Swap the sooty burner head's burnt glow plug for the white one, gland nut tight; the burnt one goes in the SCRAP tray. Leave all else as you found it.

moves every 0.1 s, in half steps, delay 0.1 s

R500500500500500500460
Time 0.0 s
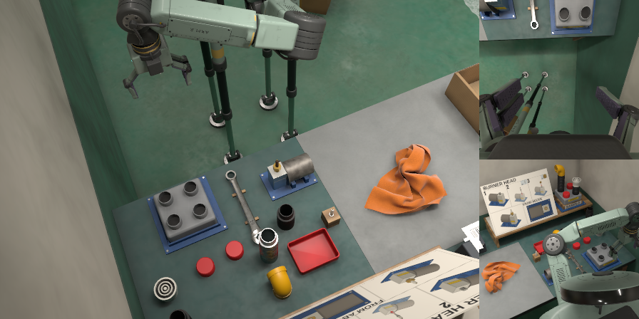C559 R438721432500600500407500464120e522692442

R512504494500494500460
R530510487500486500460
R552518476500478500460
R573524465500468500460
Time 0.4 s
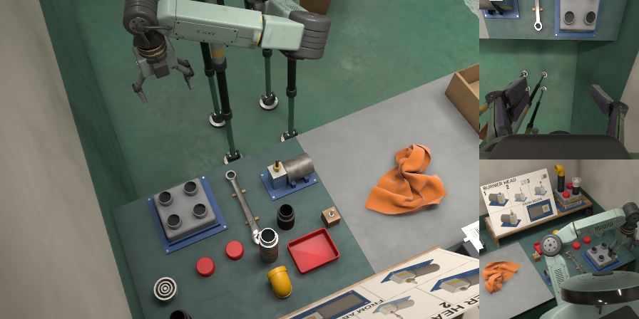C559 R443723430500600500410500457101e525692442

R585528459500462500460
R589530457500460500460
R591530458500458500462
R587528460501460498500
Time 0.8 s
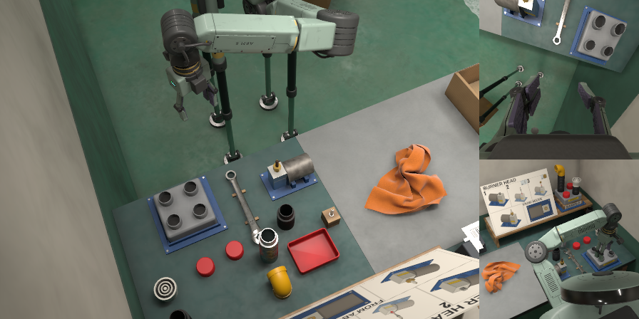C559 R462729422500600500426499433064e542696447

R589530457501458498500
R589530457500458500500
R591530458500460500500
R590528459498460499500
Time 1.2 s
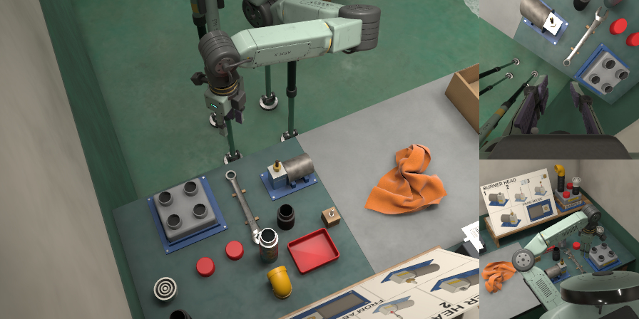C559 R481735413499600500450500413040e556700454

R588528458500460497500
R589530457501460498500
R577538463500466500500
R557546473498474499500
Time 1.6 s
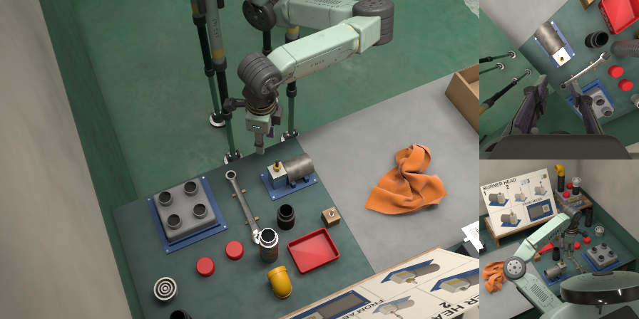C559 R501742404500600501478501402040e566703461

R535546483498484499500
R513538492498492499500
R503524500
R500510500500500500500
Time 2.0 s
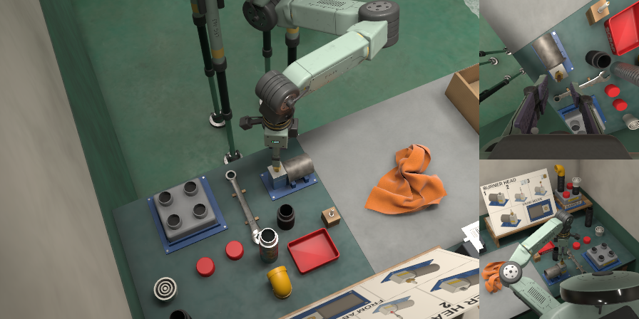C559 R508751401500600500489500401040e570708463

R500502500
hold
hold
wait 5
R500518500500502500492
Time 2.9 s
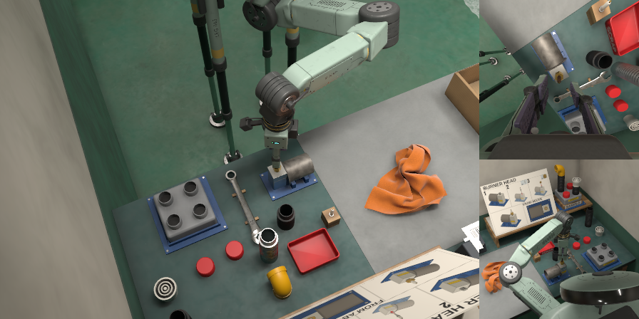C559 R508752401500600500489500401040e571708463

R500538500
R500550500
R500554500
R500548500
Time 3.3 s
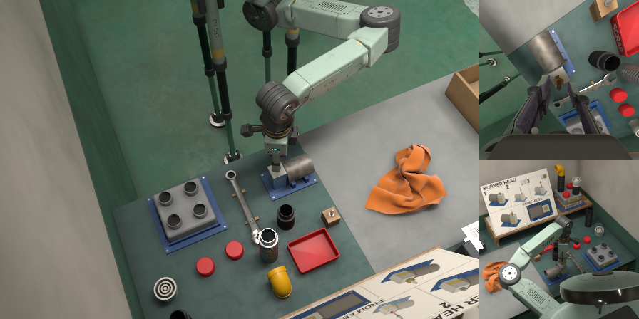C559 R508760401500600500488500401032e572712463

R500536500
R500518500
hold
R500500500
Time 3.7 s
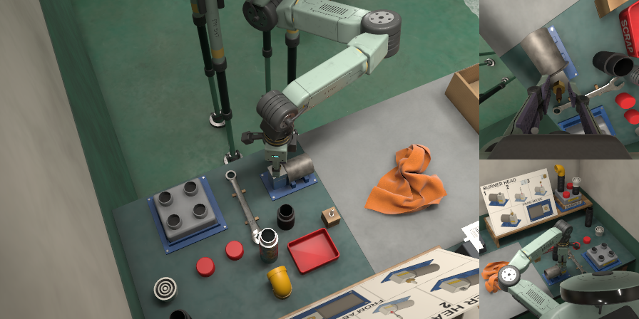C559 R508767401500600500488500401032e573715463

R500500500500500500468
hold
hold
hold
hold
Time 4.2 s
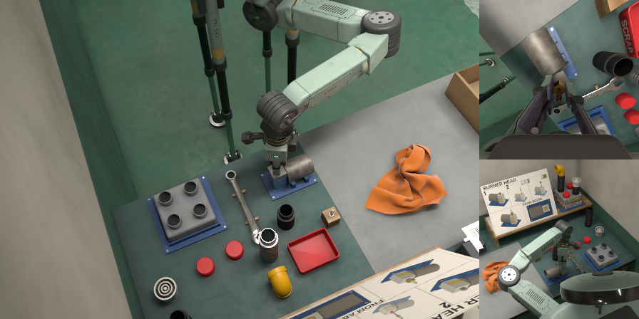C559 R508767401500600500488500401019e573715463

hold
hold
hold
R500500500500464500500
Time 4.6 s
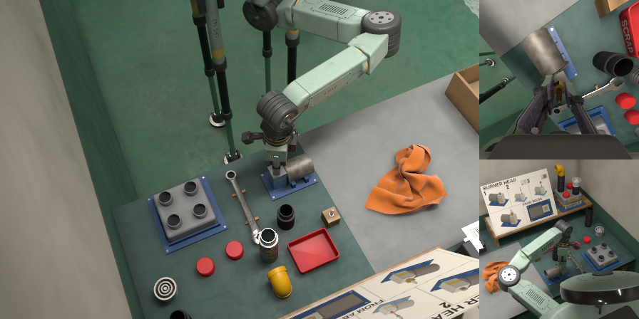C559 R508767401500600500488500401018e573715463

R500500500500428500500
R500500500500412500500
R500500500500404500500
R500500500500404500500
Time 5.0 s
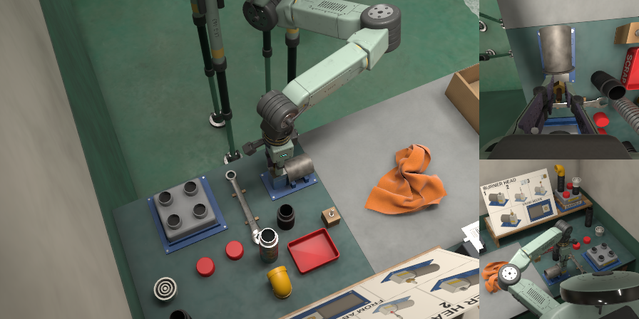C559 R508767401500600500540500408018e572712464

R500500500500402500500
R500500500500400500500e499496502
R500500500500402500500
R500500500500402500500e497492500
